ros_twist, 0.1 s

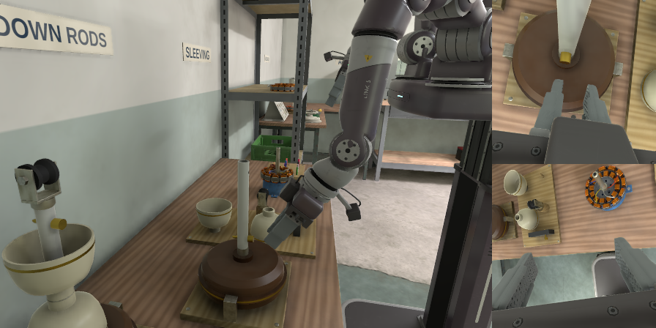R 325 -97 341, 42 36 -84, 5 -93 -37, 94. L 440 479 117, 56 -1 -83, -1 -100 0, 28. Base. Camera 380 1027 431, 20 -93 -29, -98 -22 1

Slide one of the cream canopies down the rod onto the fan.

right_twist: {linear: {x: 0.000, y: 0.000, z: 0.000}, angular: {x: 0.00, y: 0.00, z: 0.00}}
right_gripper: {position: 0.094}
left_twist: {linear: {x: 0.017, y: -0.205, z: -0.006}, angular: {x: 0.04, y: -0.07, z: -0.14}}
left_gripper: {position: 0.028}
cmd_vel: {linear: {x: 0.000, y: 0.000}, angular: {z: 0.00}}
